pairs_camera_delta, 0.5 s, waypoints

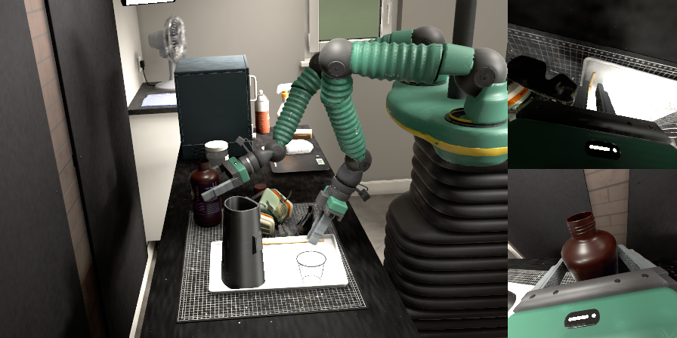R -162 60 1617, -88 45 -18, -35 -34 87, 110. L 169 196 1508, -43 85 32, 4 37 -93, 17. Base. Camera 777, -5 -93 -37

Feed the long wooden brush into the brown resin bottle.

R: position x=+0 y=+0 z=+1 rotation rx=+0.0 ry=+0.1 rz=+0.0 grip=-4 | L: position x=+0 y=+1 z=+2 rotation rx=+0.2 ry=+0.4 rz=-0.1 grip=-6 | base forward=+0 left=+0 turn_left=+0.0
